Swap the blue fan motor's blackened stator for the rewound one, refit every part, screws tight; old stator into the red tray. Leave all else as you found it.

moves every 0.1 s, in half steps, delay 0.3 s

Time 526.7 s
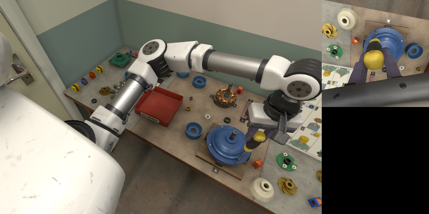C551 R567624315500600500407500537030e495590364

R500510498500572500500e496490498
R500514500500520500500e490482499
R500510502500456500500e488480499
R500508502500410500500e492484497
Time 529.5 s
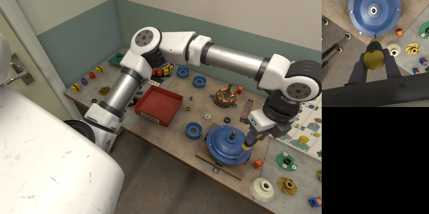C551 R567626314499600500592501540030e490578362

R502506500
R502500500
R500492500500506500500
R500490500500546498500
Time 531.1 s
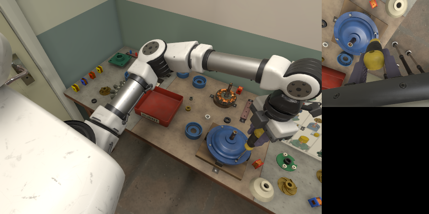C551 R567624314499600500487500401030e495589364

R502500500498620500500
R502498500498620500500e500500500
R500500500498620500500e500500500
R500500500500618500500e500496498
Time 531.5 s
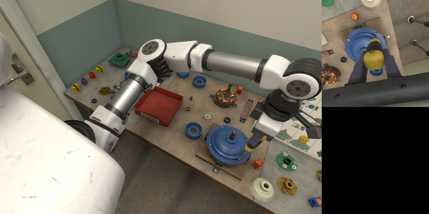C551 R567624315500600500423500436030e495589365

R500500500500618500500e500496498
R502500500498620500500
R502500500498620502500e500498500
R500502498498620502500e502498498
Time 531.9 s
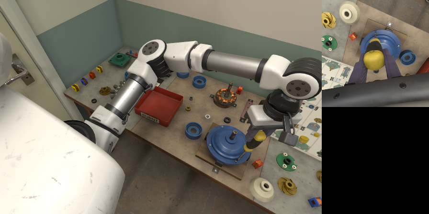C551 R567624315500600500404500527030e495589364

R500502498500612500500e498496500
R500508500500572500500e494496502
R500514502500520500500e492486499
R500510500500458500500e488480499
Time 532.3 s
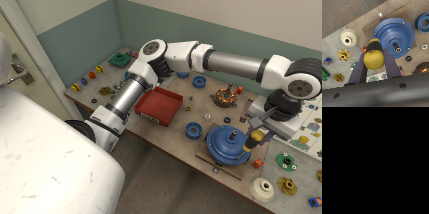C551 R567625314500600500453500588030e495589364

R500508500502410500500e490484499
R500508500502384500500e492484497
R500506502502378500500
R500506502500378500500
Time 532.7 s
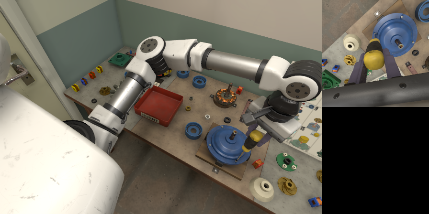C551 R567626314500600500424500565030e493586364

R500506500502378500500e492490499
R500506500502378500500
R500506500502378500500e500506504
R498506500500378498500
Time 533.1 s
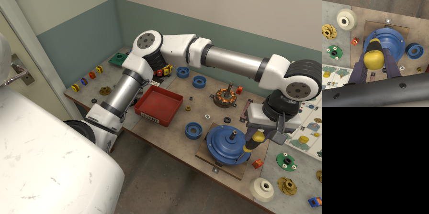C551 R567626315499600500401500486030e492581363

R500508500502378500500e502512504
R500506500502378500500e500504502
R500506500502378500500e502506502
R500506500500378498500e496498502
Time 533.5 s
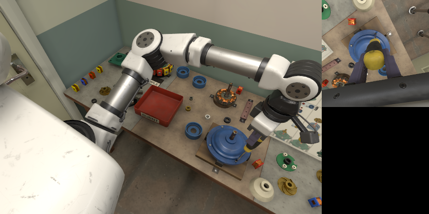C551 R567626315500600500438500422030e491581363

R500506500502378500500e500504502
R500506498502378500500e500502500
R500506498502378500500e502506502
R500506500502378500500e500502502
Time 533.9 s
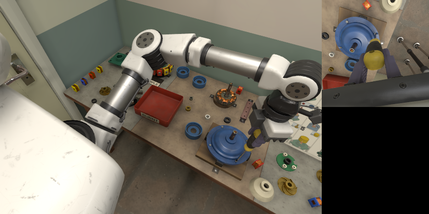C551 R567625315500600500518500402030e491581363

R502506500500378500500e498498500
R502506500502378500500e500502500
R500506498502378500500e502506502
R502506500502378500500
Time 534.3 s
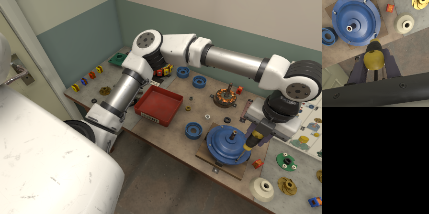C551 R567625314499600500591500459030e491581363

R502506500502386500500e494486496
R500506500500426500500
R500506500500470500500
hold
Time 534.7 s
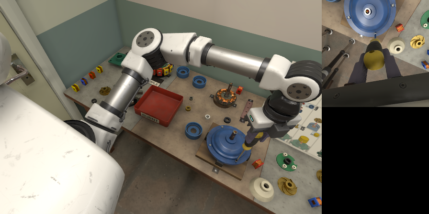C551 R567625314499600500595501530030e491579362

R500506500500498500500
hold
R500500500
R500492500
R500488500
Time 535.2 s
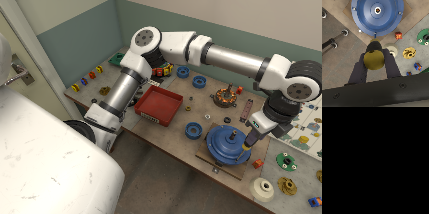C551 R567625314500600500591500542030e491578362

R500490500500506500500
R500496500500546500500e508520507
R500498500498590500500
R500500500498614500500
R500500500498620500500
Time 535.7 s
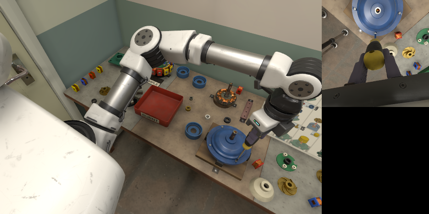C551 R567624314500600500595500531030e491579362

R498500500500620500500
R498500500500620500500
R500500502498620500500e506514502
R500500500498620500500
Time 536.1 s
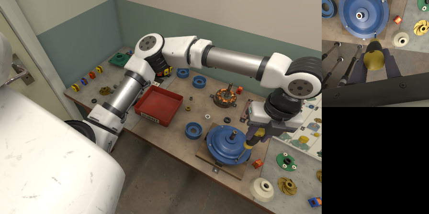C551 R567624314500600500591500459030e494586364

R500500502498618500500e500504502
R500502500498618500500e498498500
R500500502498620500500
R500500502498620500500e500494498
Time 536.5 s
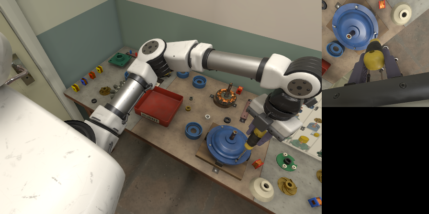C551 R567624314500600500529500404030e495589364

R502500500500620500500
R502498500500618500500e500496498
R500500500498620500500e500500500
R500500502498620500500e500500500
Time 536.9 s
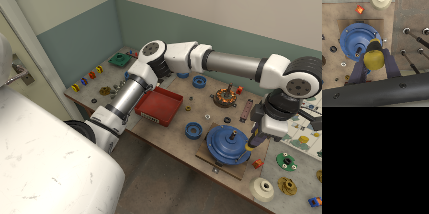C551 R567624315500600500438500421030e495589364

R500500500498620500500e498496500
R502500498498620500500
R502498500498620500500e502498498
R500500500500620500500e502498498
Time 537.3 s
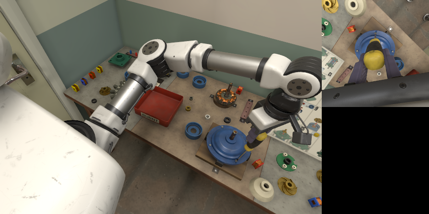C551 R567624315500600500400500495030e495589364

R500500500500618500500e500494498
R500500498498612500500e500494498
R500504500498572500500
R500506500500528500500
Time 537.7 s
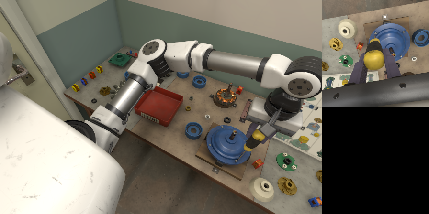C551 R567624315500600500431500572030e495589364

R500512500
R500514500
R500510500500500500500
R500508500
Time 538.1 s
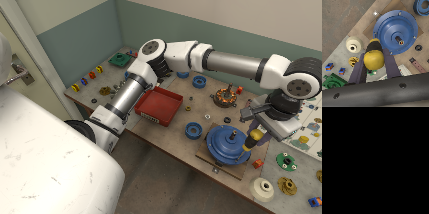C551 R567625315500600500457500590030e495589364

hold
hold
R500508500500452500500
R500506500502404500500
R500506502502382500500
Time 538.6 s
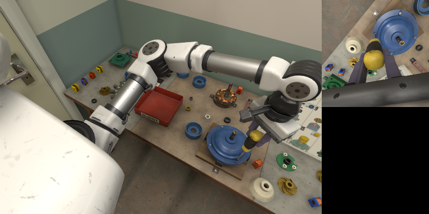C551 R567625314500600500458500591030e495589365

R500506502500380500500
R500506502500378500500
R500506500502378500500e492486497
R500506500502378500500
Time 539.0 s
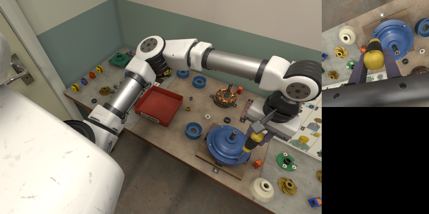C551 R567625315500600500408500538030e492584364

R500506500502380500500e498502502
R500506500500378500500
R500506500500378500500e502510504
R498506500502378498500e498504504
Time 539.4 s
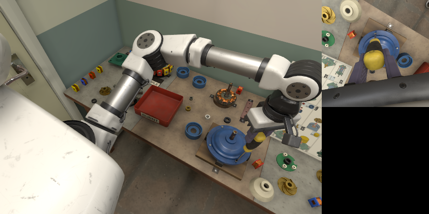C551 R567625315500600500411500455030e491581363

R500506500502380500500e502510504
R500506500500378500500e498500502
R500506500502378500500e500508504
R500506498502378498500e498500502
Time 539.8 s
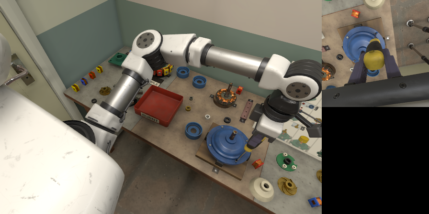C551 R567625315500600500465500406030e491581363

R500506498502380500500e502508502
R502506500502380500500e498498500
R502506500502378500500e500502500
R500506500502378500500e496498502
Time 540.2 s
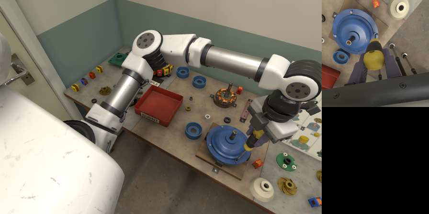C551 R567625314500600500548500412030e492581363

R500506500502378498500e500504502
R502506500502378500500e500502502
R502506500500386500500
R502506500500426500500
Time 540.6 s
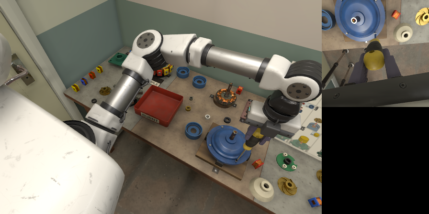C551 R567625314500600500599500489030e491581363

hold
R500506500500494500500
hold
hold
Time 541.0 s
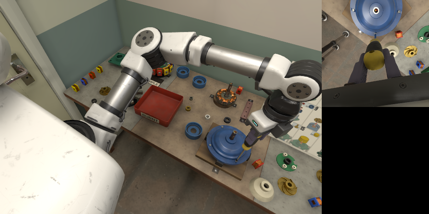C551 R567625314500600500591500541030e491579362

R500500500
R500492500
R500488500
R500490500500508500500
R500494500500546500500
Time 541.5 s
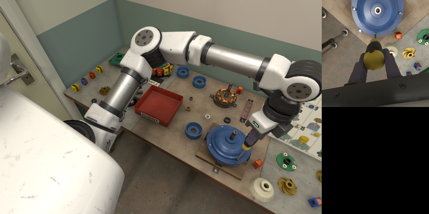C551 R567625314500600500591500542030e491578362

R500498500498590500500
R498500500498614500500e513542513
R500502502498618500500
R500500502500620500500
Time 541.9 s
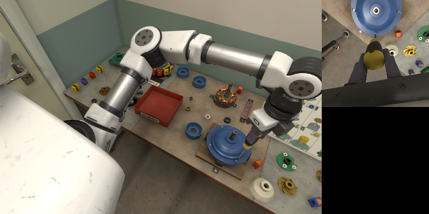C551 R567623314500600500598500522030e492580362

R500500500500620500500
R500500500498620500500e506514502
R500500500498618500500
R500500502498618500500e500500500
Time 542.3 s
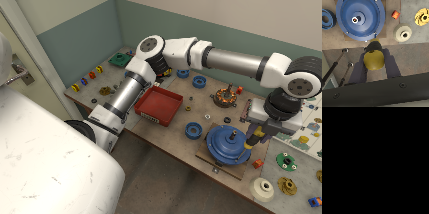C551 R567623315500600500581500441030e494588364

R500500500498620500500e496494500
R500500502498620500500
R500500502498620500500e500500500
R502500500498620500500
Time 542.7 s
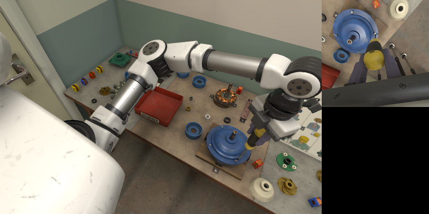C551 R567623315500600500498500400030e495589364

R500498500500620500500e498492498
R500500500500620500500e498492498
R500500500498618500500
R502500500498618500500e500500500
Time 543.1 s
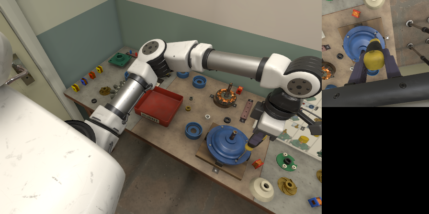C551 R567623315500600500430500428030e495589364

R502500500498620500500
R500498500498620500500e498492498
R500500498498620500500e500496498
R500500500500620500500
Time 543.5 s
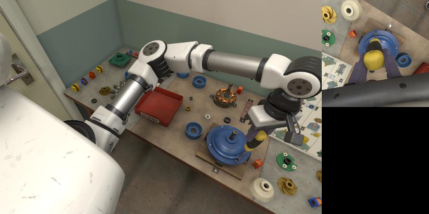C551 R567623315500600500400500505030e495589364

R500502498500612500500e502498498
R500504500500572500500
R500506500500528500500
R500512500
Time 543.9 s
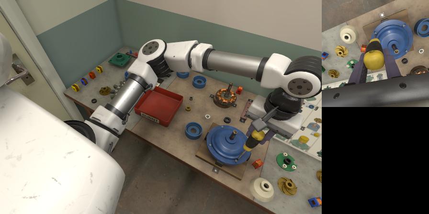C551 R567624314500600500446500584030e495589364

R500514500
R500510500500500500500
hold
hold
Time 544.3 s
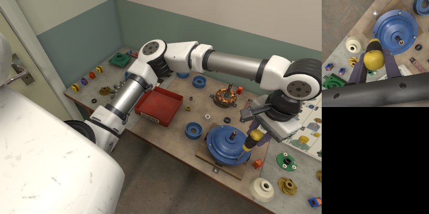C551 R567625314500600500457500590030e495590364

R500508500500452500500e494484498
R500508502500404500500e486470497
R500508502500382500500
R500508502502380500500
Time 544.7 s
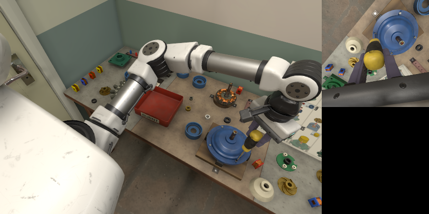C551 R567625314500600500448500585030e494588364

R500508500502378500500
R500508500502378500500e496492498
R500508500500378500500e498500500
R500508502500380500500e500508504
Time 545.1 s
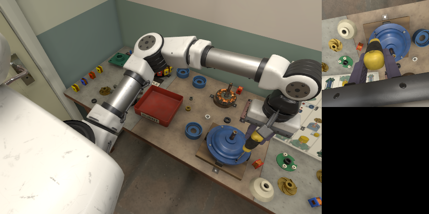C551 R567625315500600500404500528030e491581363

R500508502500378500500e498502504
R500508500502378500500e502510504
R500508500502378500500e496496500
R500508500502378500500e498504502
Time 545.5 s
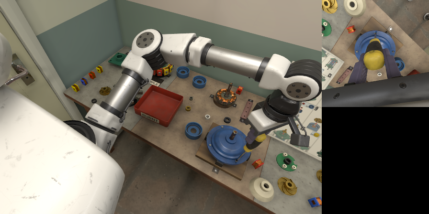C551 R567625315499600500422500437030e491581363

R500508500500378498500e496498502
R500508500502380500500e500508504
R500508500502380500500e498500502
R500508500502378500500e502508504
